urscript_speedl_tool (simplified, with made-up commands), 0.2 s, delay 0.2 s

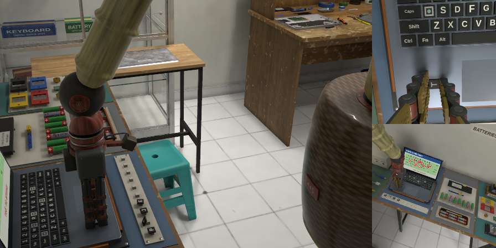R -185 595 703, -1 100 0, -32 0 95, 15. Base. Camera 628, 0 47 88, 100 -1 0

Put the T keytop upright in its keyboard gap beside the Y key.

speedl(in_tool([0.107, 0.056, -0.043, -0.01, -0.01, 0.68]), a=5)
rq_move(239)
set_base([0.000, 0.000, 0.00])
